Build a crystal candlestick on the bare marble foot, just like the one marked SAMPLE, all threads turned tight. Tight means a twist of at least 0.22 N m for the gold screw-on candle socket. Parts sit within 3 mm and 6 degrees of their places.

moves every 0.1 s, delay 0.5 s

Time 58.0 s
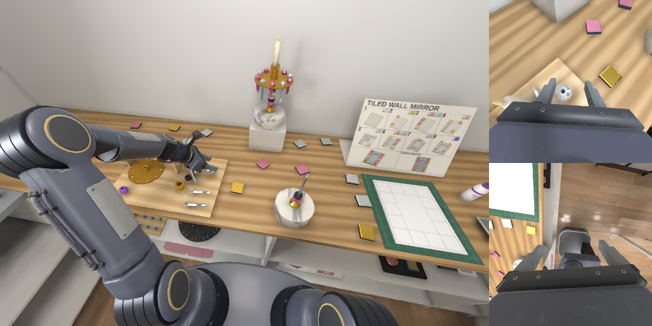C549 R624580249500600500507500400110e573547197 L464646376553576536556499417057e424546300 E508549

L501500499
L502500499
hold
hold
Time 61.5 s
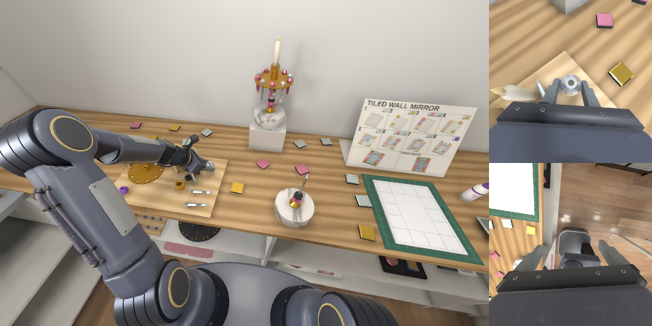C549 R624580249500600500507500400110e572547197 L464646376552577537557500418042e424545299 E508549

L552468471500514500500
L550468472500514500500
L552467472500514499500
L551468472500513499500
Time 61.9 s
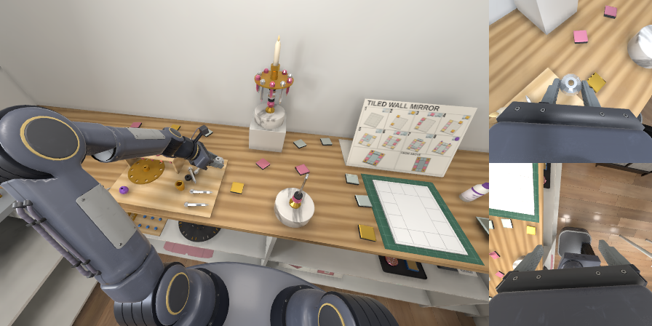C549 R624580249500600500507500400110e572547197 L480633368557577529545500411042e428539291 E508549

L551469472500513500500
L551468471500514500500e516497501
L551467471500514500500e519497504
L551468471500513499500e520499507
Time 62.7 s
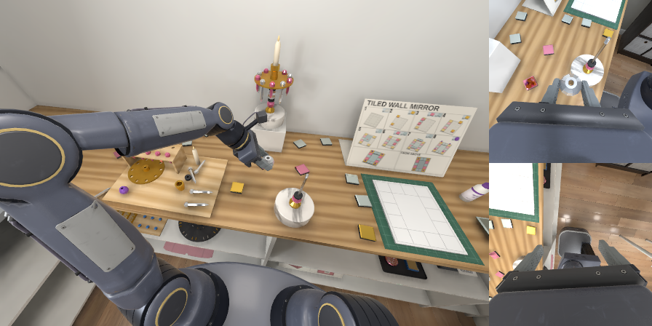C549 R624580249500600500507500400110e572547197 L528604341564577502503500400042e439535286 E508549

L508508495
L502508498500501500500
hold
hold
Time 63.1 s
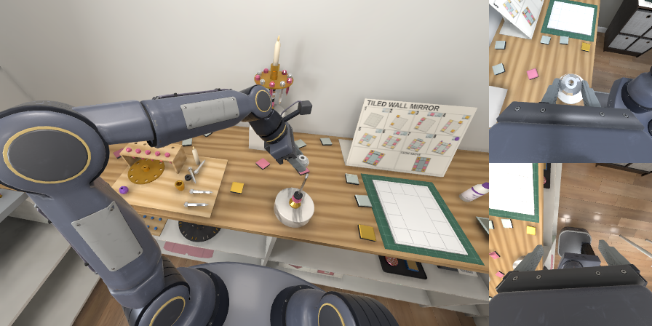C549 R624580249500600500507500400110e572547197 L544594332564577493489500401042e446535290 E508549

hold
hold
hold
L498499500
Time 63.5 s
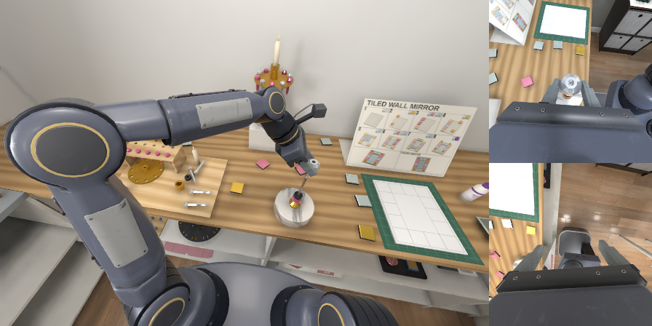C549 R624580249500600500507500400110e572547197 L548596330563577490485500401042e448536291 E508549

hold
L498500500
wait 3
L499501500
L498504500
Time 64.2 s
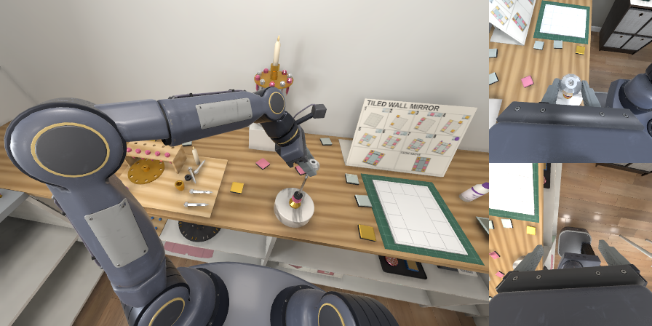C549 R624580249500600500507500400110e572547197 L548596330563577491485500401042e448535291 E508549

L498505499
L499505499
L499505500
L498505500
L498505500
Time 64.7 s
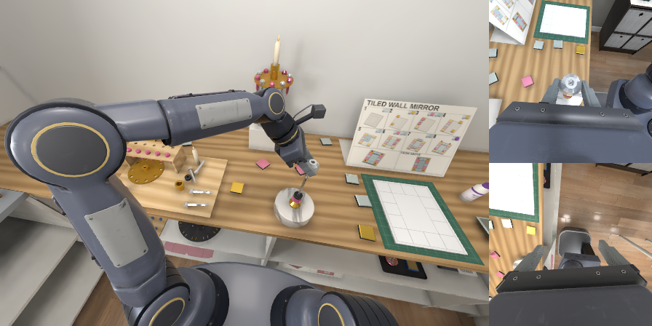C549 R624580249500600500507500400110e572547197 L548597331563577491485500401042e448536291 E508549

L499505499
L499505499
L499505499
hold
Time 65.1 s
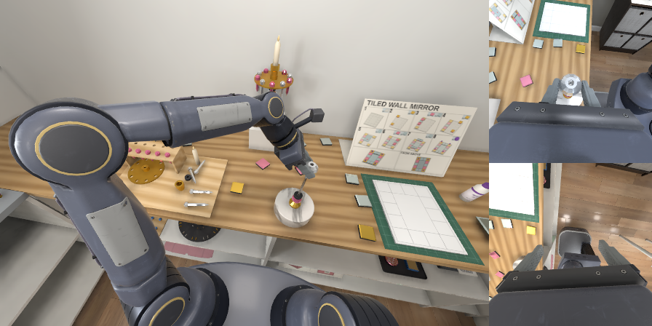C549 R624580249500600500507500400110e572547197 L547600331563577491485500401042e448536292 E508549

hold
hold
L499511500
L499525500
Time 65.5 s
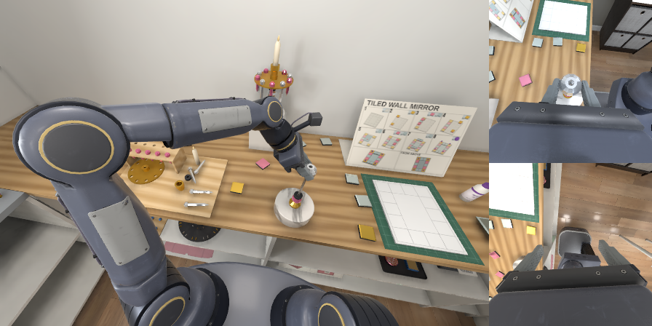C549 R624580249500600500507500400110e572547197 L547602330563577491485500401042e448536293 E508549

L499537500
L499542500
L498542499
L498537499
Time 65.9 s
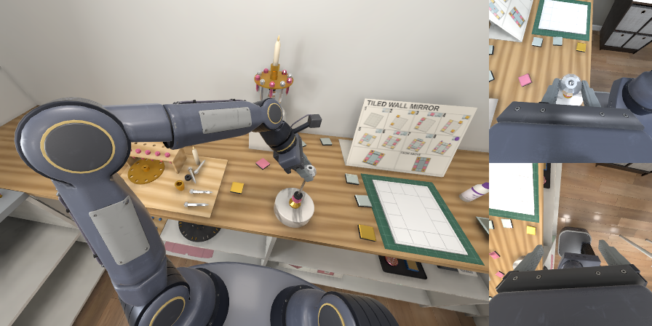C549 R624580249500600500507500400110e572547197 L547603330563577491485500401042e449536293 E508549

L499525500
L499514500
L498506499
hold
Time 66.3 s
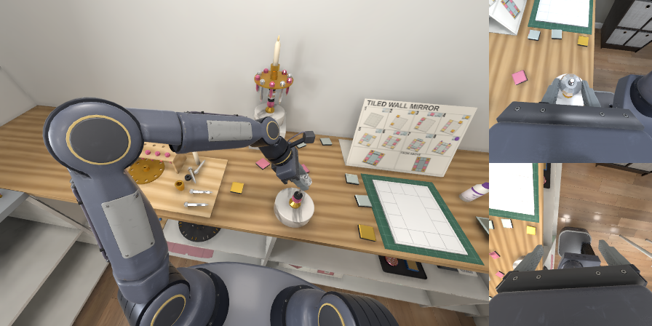C549 R624580249500600500507500400110e572547197 L548620331563577490485500401042e451540300 E508549

hold
hold
L499500500500500500510
hold
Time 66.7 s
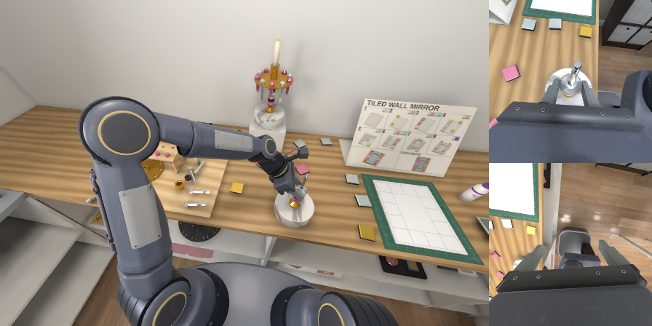C549 R624580249500600500507500400110e572547197 L547630330563577491485500401042e453542304 E508549

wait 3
L499499499
hold
hold
L492490500
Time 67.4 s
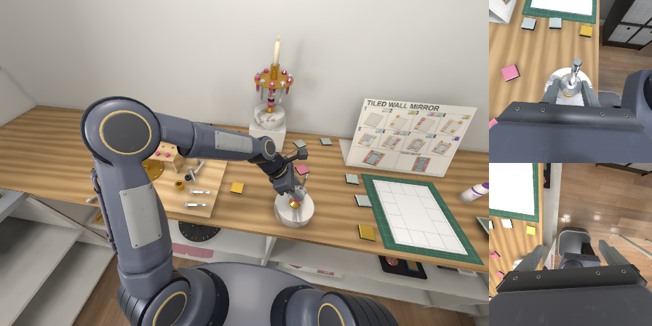C549 R624580249500600500507500400110e572547197 L547630331563577491485500401052e453542304 E508549

L483481502
L475476504501501501500e484490481
L468477506501503503500
L458492512502507509500
L448508519503512515500
L440518524505515519500
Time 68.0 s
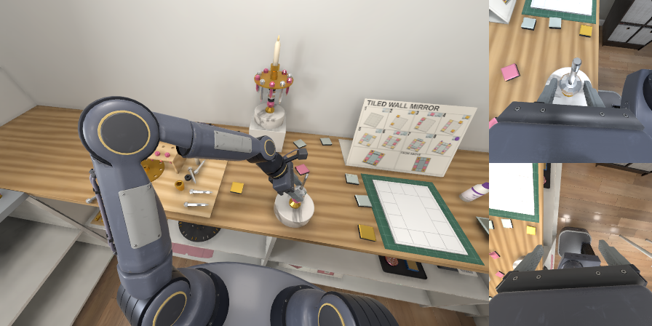C549 R624580249500600500507500400110e572547197 L545627331563577491485500401052e449540301 E508549

L436521527507517521500
L432522528508518522500
L433522528509518521500
L432522530512518521500
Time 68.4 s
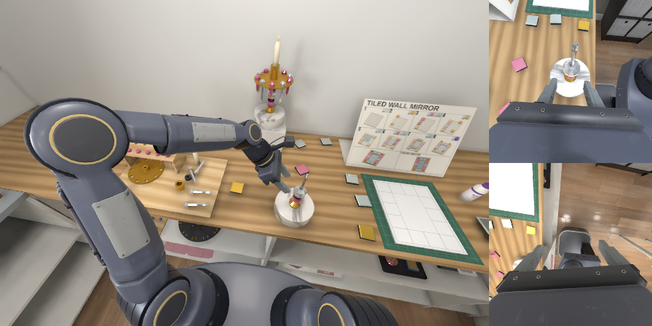C549 R624580249500600500507500400110e572547197 L530621335555583488478501402052e444538297 E508549

L432521531513518520500
L433520531514518519500
L434520532515518518500e498500499
L434519533517518517500e497499498
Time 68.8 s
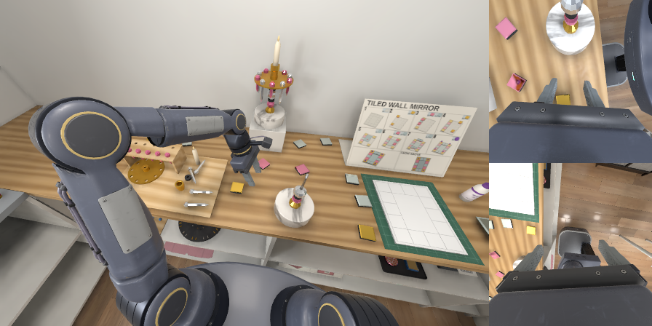C549 R624580249500600500507500400110e572547197 L503630346525596488454501411052e443540299 E508549

L436518533518518515500e495500498
L438517532518518514500
L443515529517516512500
L458511522514512508500
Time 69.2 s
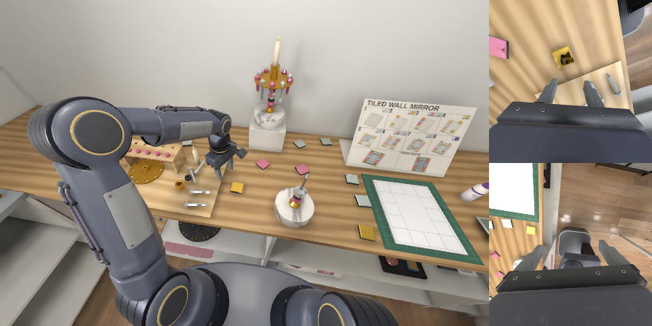C549 R624580249500600500507500400110e572547197 L474639360496600504433500426052e441540300 E508549

L472508515510509505500
L487503507506505503500
L495501502
hold
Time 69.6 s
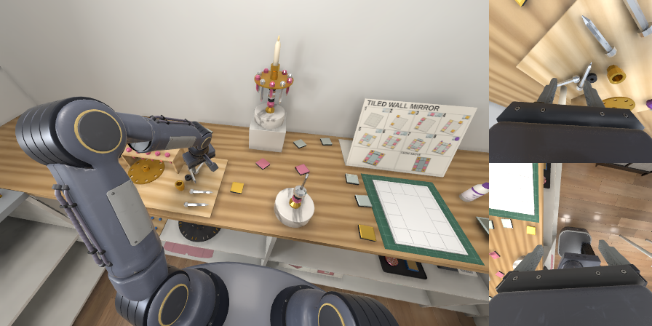C549 R624580249500600500507500400110e572547197 L447646374480593531416500446052e439541300 E508549

hold
hold
hold
L501499499
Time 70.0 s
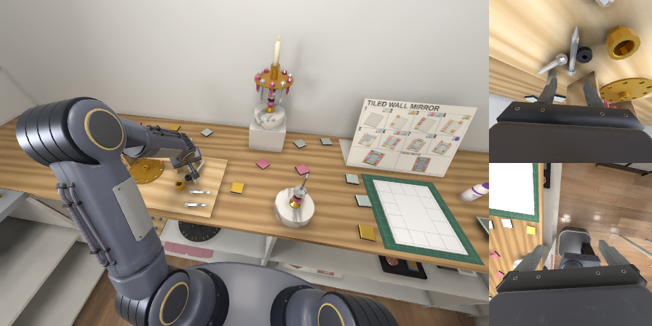C549 R624580249500600500507500400110e572547197 L437649379478587545411500455052e439541301 E508549

hold
L501500499
L500500499
hold
hold
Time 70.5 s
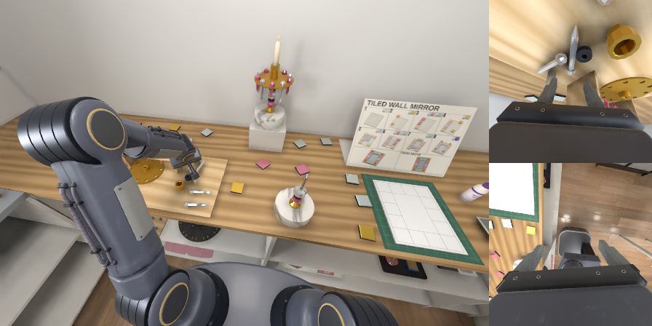C549 R624580249500600500507500400110e572547197 L437649380478587545411500455052e439541301 E508549

L499500499500500500476
hold
hold
L500499500
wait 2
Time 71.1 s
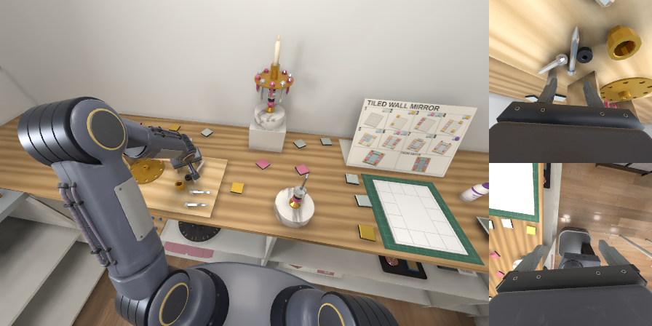C549 R624580249500600500507500400110e572547197 L437650379478587545411500455052e440541301 E508549

hold
hold
hold
hold
L500509498
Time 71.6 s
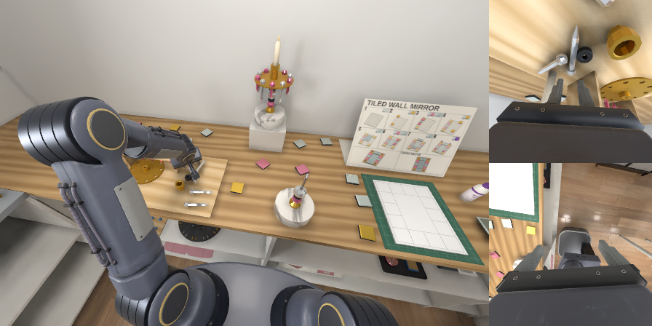C549 R624580249500600500507500400110e572547197 L437649379478587545411500455028e440541301 E508549

L500518498
L500521499
L499517499
L499511499
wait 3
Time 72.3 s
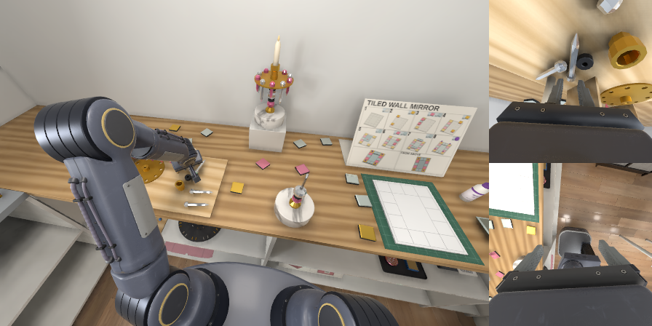C549 R624580249500600500507500400110e572547197 L438655379478587545411500455028e443543305 E508549

L499499499500500500487
hold
hold
hold
hold
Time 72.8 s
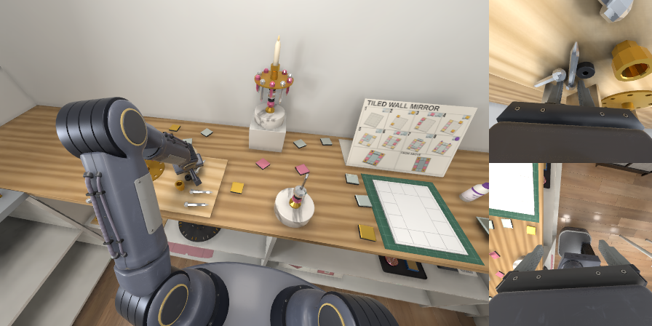C549 R624580249500600500507500400110e572547197 L437658379478587545411500455028e445544307 E508549

L500500499500500500495
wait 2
L499489500
L499478499
L498470497
L495470493500498500500
L486479482500492500500
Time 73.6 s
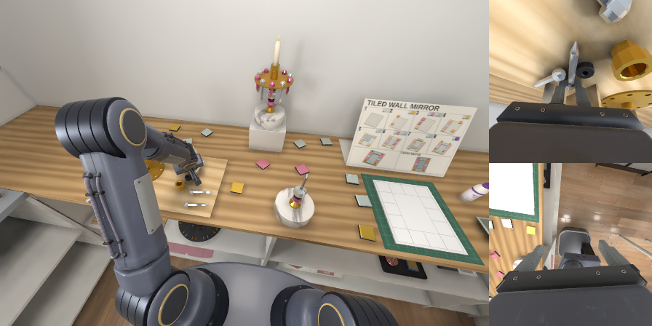C549 R624580249500600500507500400110e572547197 L437658379478587545411500455020e444544307 E508549

L477489469500487500500
L469493457500483500500
L463494450500480500500
L466496453500482500500
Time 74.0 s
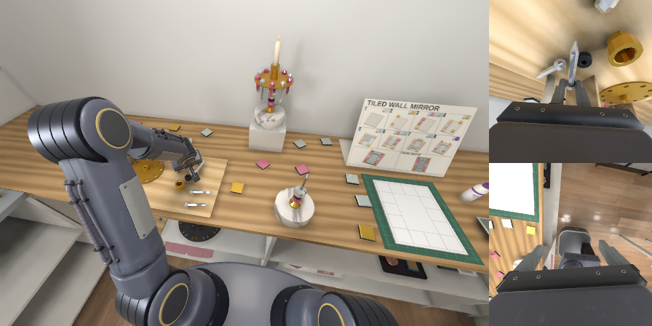C549 R624580249500600500507500400110e572547197 L437649378478587545411500455020e438540298 E508549

L472500461499485500500
L481511473499489500500
L488522484499493501500
L494525492
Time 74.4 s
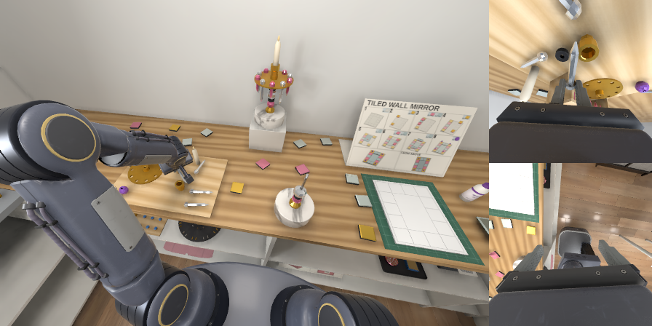C549 R624580249500600500507500400110e572547197 L426644363469587539422501437020e433536285 E508549

L498522497500499500500
L500512499
hold
hold
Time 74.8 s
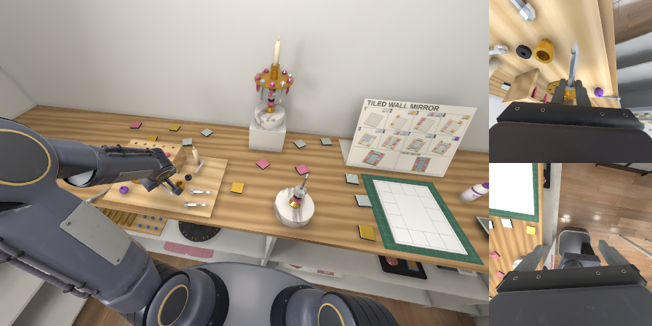C549 R624580249500600500507500400110e573547197 L416646349462587532436500423020e432535282 E508549

hold
L499504500501500501500
L499508500502500502500
L500509500
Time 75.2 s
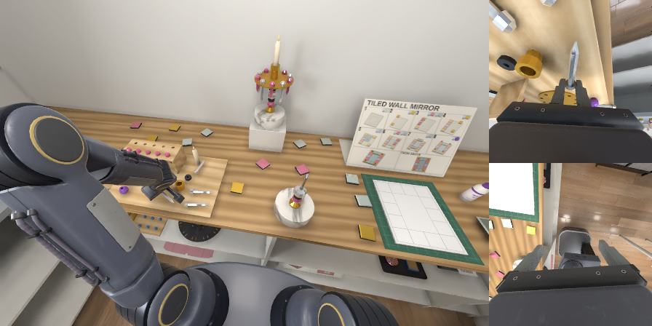C549 R624580249500600500507500400110e572547197 L415654347461587531438500422020e434536288 E508549

L501508500
L500505499
hold
hold
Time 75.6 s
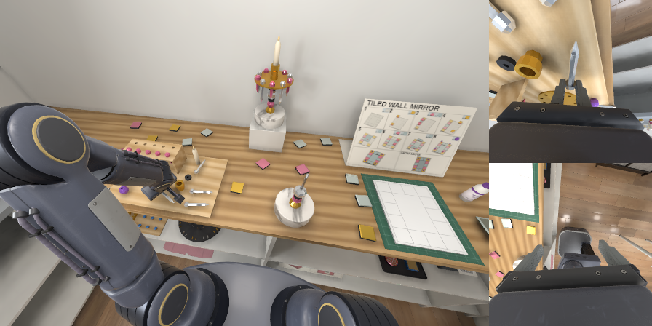C549 R624580249500600500507500400110e572547197 L414655348460586532438500422020e435537291 E508549

hold
L500500500500500500510
hold
hold
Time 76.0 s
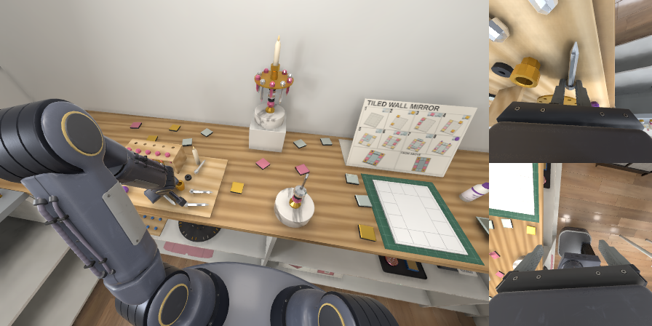C549 R624580249500600500507500400110e572547197 L415658347459585533438500422020e436538293 E508549

hold
hold
hold
hold
hold
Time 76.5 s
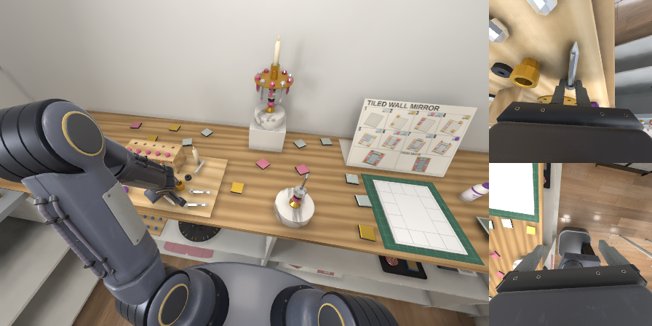C549 R624580249500600500507500400110e572547197 L415658348459585532438500422020e436538293 E508549

L499489500500500500513
L499479501500499500500
L502479501497493496500
L505484502494486492500
L509490505492479486500
L514496506491473481500
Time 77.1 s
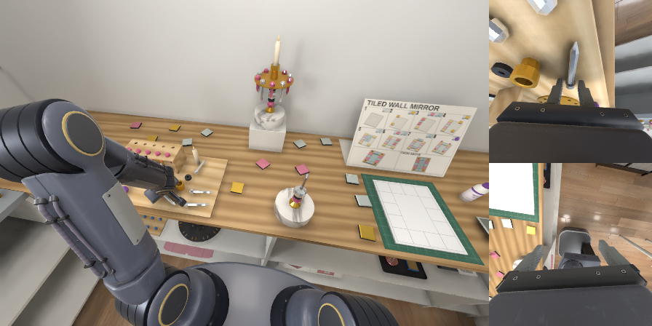C549 R624580249500600500507500400110e572547197 L415657347459585532438500422030e436537291 E508549

L517499508493470478500
L519498510495468476500
L519497511498467475500
L519496513500467475500
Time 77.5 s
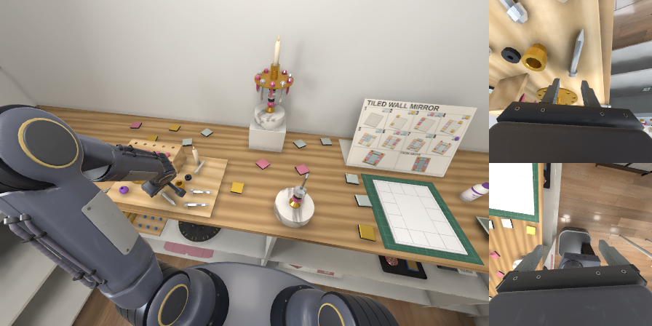C549 R624580249500600500507500400110e572547197 L416649349463590522450500414043e433536287 E508549

L518495514504468475500
L518495516507467475500
L517494517510467477500
L516494518512467478500
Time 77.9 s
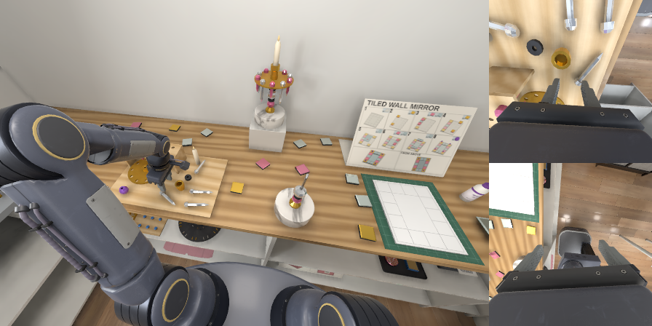C549 R624580249500600500507500400110e572547197 L424648353491600501494501400043e430539293 E508549

L515496519515468480500
L512501519516470483500
L508508513513476488500
L504514507509484493500
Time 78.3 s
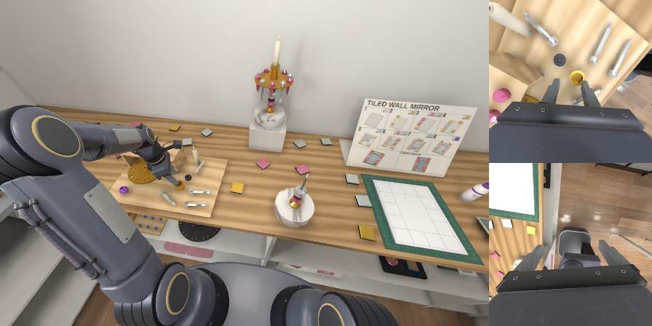C549 R624580249500600500507500400110e573547197 L432646359525596512542500409043e425541291 E508549

L501511503505492497500
L500504500
hold
hold
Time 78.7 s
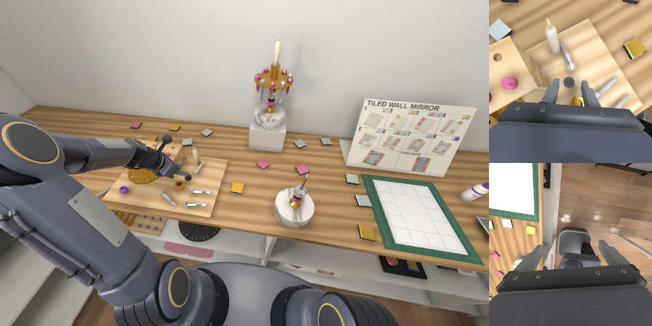C549 R624580249500600500507500400110e572547197 L438645368537581546578500437043e420541288 E508549

L500509499
L500518499
L500522499e491511515
L499518499e493510513
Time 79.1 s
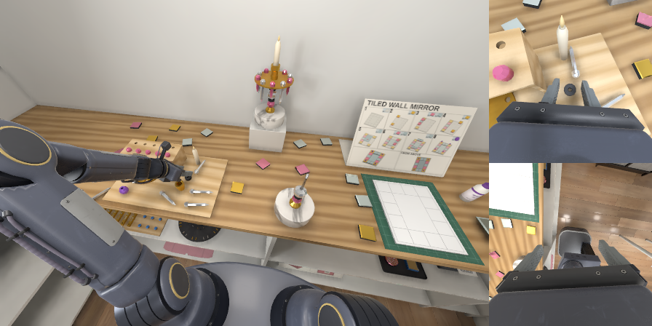C549 R624580249500600500507500400110e573547197 L439649369535576554584500446043e417543289 E508549

L500511499e494507507
Le497503502
hold
hold
